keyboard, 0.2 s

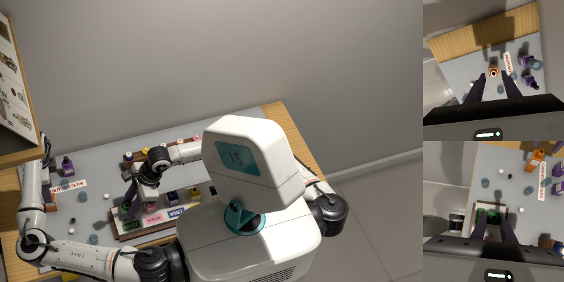R -157 1656 948, -39 91 -14, -35 0 94, 33. L -403 1617 981, 0 100 0, -21 0 98, 47. Base. Camera 1728, 5 80 60, 100 -7 0

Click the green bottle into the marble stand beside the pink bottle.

R> a2 f11 x11
